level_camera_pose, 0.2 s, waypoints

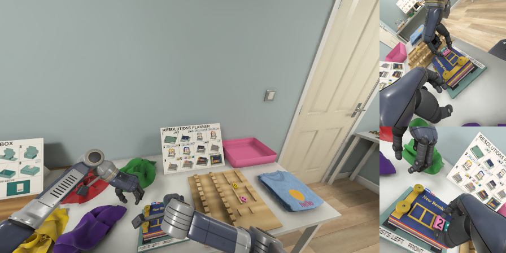R -80 534 313, -7 100 5, -20 -6 98, 14, tips 16 28 124, 15 68 125, 6 44 64, -10 42 58, -22 41 52. L -250 512 365, 0 100 0, -100 0 -3, 34, tips 15 -22 124, 23 -71 126, 6 -71 125, -10 -40 66, -22 -39 59. Base. Head -12 24. Camera 618, 0 41 91, 100 0 0
R480633328493600505480494598014t500500500i500500500m500500500r500500500l500500500 L437628341500600500400500497034t500500500i500500500m500500500r500500500l500500500 B500500500 E500500

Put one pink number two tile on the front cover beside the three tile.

R480634328499600502480498598000t499504499i501493499
